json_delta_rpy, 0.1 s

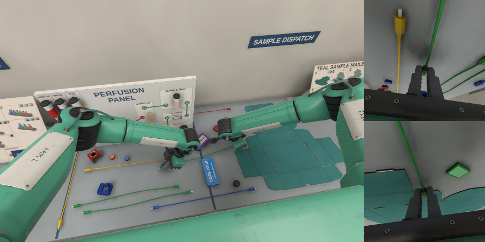R 519 -381 31, 7 -57 -82, 99 11 1, 10. L 461 13 32, -7 56 -82, -99 -11 1, 10. Base. Camera 132 -16 761, 62 -10 -78, -17 -99 0

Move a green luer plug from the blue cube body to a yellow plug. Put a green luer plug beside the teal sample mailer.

{"right": {"position": {"x": 0.2, "y": 0.4, "z": -3.8}, "grip": 0.00}, "left": {"position": {"x": -0.5, "y": 0.7, "z": -3.8}, "grip": 0.00}}
